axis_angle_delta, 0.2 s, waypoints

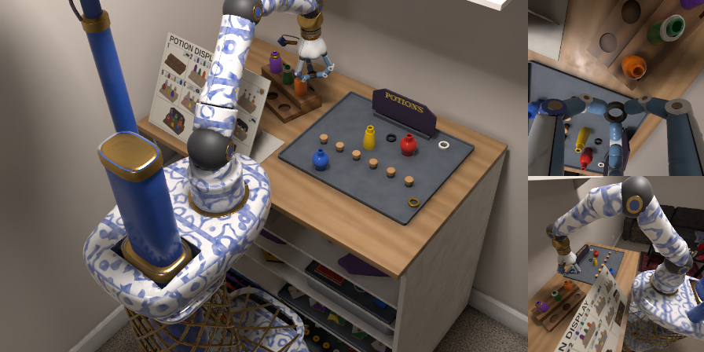R 589 99 150, 1 0 -100, 99 -13 1, 26, tips 0 -22 132, 18 10 131, -18 10 132. Base. Camera -718 -935 1409, 50 49 -71, 65 -76 -7

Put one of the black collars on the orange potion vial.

position: 1.1 5.5 -1.3; rotation: 0.03 0.01 -1.00 10.6; gripper: 1.2; thumb: 0.0 0.3 -0.2; index: -0.6 -0.3 -0.3; middle: 0.6 -0.3 -0.3
base: 0.0 0.0 0.0
